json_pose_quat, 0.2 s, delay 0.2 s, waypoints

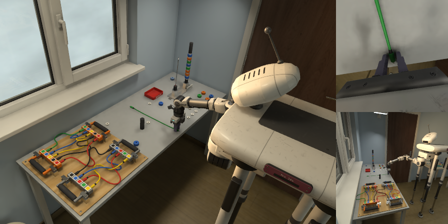R 681 -352 17, -1 0 -100, 2 -100 0, 24. Base. Camera 7 824 1155, 43 -68 -60, -81 -59 7
{"arm": {"position": [0.681, -0.352, 0.017], "rotation": [0.000, 1.000, 0.009, -0.004], "gripper": 0.024}, "base": [0.000, 0.000, 0.000]}

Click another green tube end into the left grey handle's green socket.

{"arm": {"position": [0.681, -0.352, 0.010], "rotation": [0.001, 1.000, 0.009, -0.003], "gripper": 0.000}, "base": [0.000, 0.000, -0.001]}
